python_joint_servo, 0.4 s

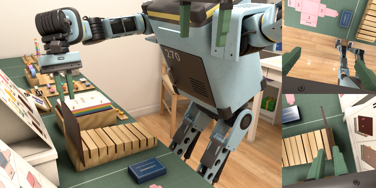R joints 110 -2 -70 57 -94 88 -33, 581 88 213, -1 34 -94, 100 0 -1, 17. L joints 20 118 38 117 -49 102 -138, 329 354 402, 0 0 -100, 0 -100 0, 110. Torso joints 424. Base. Camera 738 810 506, -45 -81 -38, -87 49 0
right.servo_j([1.921, -0.031, -1.216, 0.990, -1.644, 1.535, -0.580])
right.gripper.move(0.017)
left.servo_j([0.353, 2.059, 0.657, 2.048, -0.862, 1.780, -2.401])
left.gripper.move(0.110)
torso.move(0.424)
base.move(0.000, 0.000, 0.000)

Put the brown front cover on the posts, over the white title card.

right.servo_j([1.865, -0.024, -1.244, 0.998, -1.671, 1.485, -0.592])
right.gripper.move(0.000)
